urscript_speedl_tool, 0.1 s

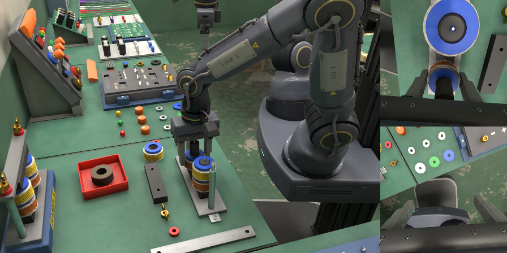R 44 370 1017, 0 100 0, 2 0 100, 110. L 11 550 696, 0 100 0, -96 0 -28, 55. Base. Camera 604, 0 55 84, 100 0 0

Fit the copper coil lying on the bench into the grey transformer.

speedl(in_tool([0.000, 0.000, 0.000, 0.00, 0.00, 0.00]), a=5) # right
rq_move(0) # right
speedl(in_tool([0.000, 0.000, 0.000, 0.00, 0.00, 0.00]), a=5) # left
rq_move(88) # left
set_base([0.000, 0.000, 0.00])
